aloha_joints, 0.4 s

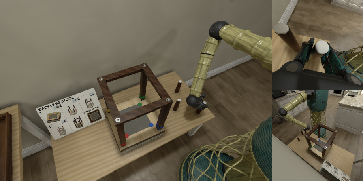R joints 58 71 54 117 68 78 -147, 179 -476 127, -64 -30 -71, -43 90 0, 32. Torso joints 736. Base. Camera 688 198 1181, 4 -59 -80, -100 -8 1
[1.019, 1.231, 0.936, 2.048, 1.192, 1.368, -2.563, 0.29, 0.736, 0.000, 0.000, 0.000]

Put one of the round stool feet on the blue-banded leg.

[1.126, 1.354, 0.977, 2.159, 1.314, 1.452, -2.529, 0.00, 0.736, 0.000, 0.000, 0.000]
